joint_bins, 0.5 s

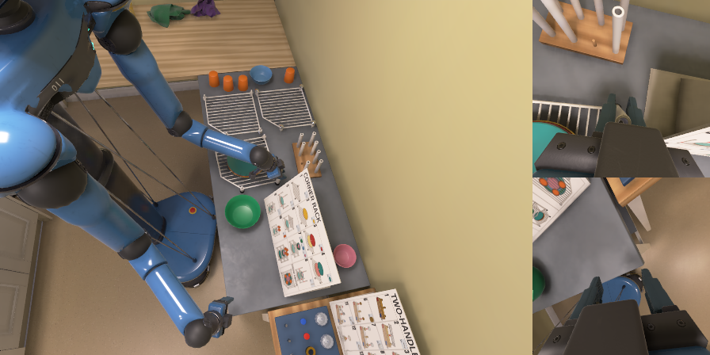R joints 44 3 91 23 -93 -38, 408 -417 902, 27 27 -92, -4 -96 -29, 64. L joints -15 9 80 -17 -63 35, 581 139 894, 49 13 -86, 26 -96 0, 20. Torso joints 818. Base. Camera 467 -426 1997, 4 44 -90, 100 6 7

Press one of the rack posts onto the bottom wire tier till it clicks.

128 128 129 128 128 128 174 127 130 111 125 143 134 0 128 128 128 128
